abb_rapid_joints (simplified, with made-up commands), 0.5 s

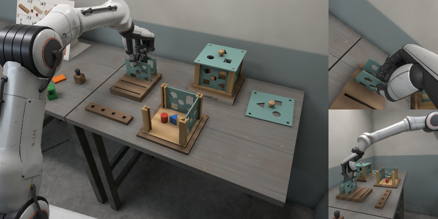R joints -2 35 72 -24 44 9, 832 23 121, -1 1 -100, 98 -19 -1, 15, tips 21 49 177, 33 85 178, 9 86 177, -14 57 94, -30 55 84. Torso joints 424. Base. Camera -77 -391 711, 71 23 -67, 28 -96 -3
MoveAbsJ [-2.3,34.5,72.0,-23.8,44.3,9.1], v10, fine, tool0;
g_MoveTo 14.7;
Set_thumb [21.4,49.1,176.7];
Set_index [33.5,84.5,178.1];
Set_middle [9.0,85.7,177.5];
Set_ring [-14.3,57.3,93.7];
Set_little [-30.4,55.5,84.4];
Set_torso [423.5];
Set_base [0.0,0.0,0.0];

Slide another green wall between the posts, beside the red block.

MoveAbsJ [-2.3,34.4,73.7,-24.1,41.8,10.8], v20, fine, tool0;
g_MoveTo 0.0;
Set_thumb [21.5,57.3,176.7];
Set_index [33.6,74.1,178.2];
Set_middle [9.0,77.6,177.5];
Set_ring [-14.6,57.3,93.3];
Set_little [-30.0,55.6,84.3];
Set_base [0.2,0.0,0.0];
